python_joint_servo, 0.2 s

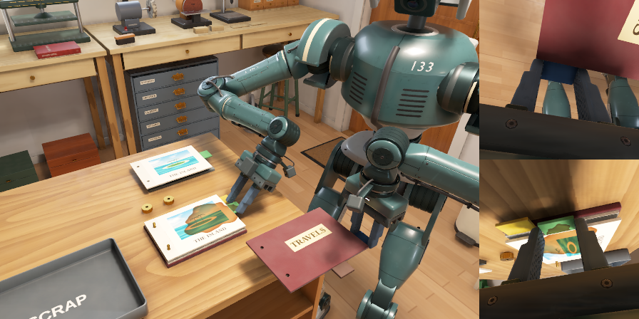R joints 55 47 -78 131 -156 97 92, 431 -189 33, 61 -18 -78, 28 96 0, 35. L joints 74 36 -77 119 -100 99 65, 371 105 76, 0 0 -100, -27 -96 0, 35. Torso joints 383. Base. Camera 956 269 617, -63 -54 -55, -66 75 1
right.servo_j([0.954, 0.829, -1.356, 2.287, -2.729, 1.697, 1.606])
right.gripper.move(0.035)
left.servo_j([1.297, 0.629, -1.351, 2.080, -1.742, 1.724, 1.134])
left.gripper.move(0.035)
torso.move(0.383)
base.move(0.000, 0.000, 0.000)

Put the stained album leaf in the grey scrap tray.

right.servo_j([0.976, 0.829, -1.334, 2.310, -2.700, 1.729, 1.598])
right.gripper.move(0.020)
left.servo_j([1.297, 0.632, -1.350, 2.085, -1.746, 1.721, 1.136])
left.gripper.move(0.020)
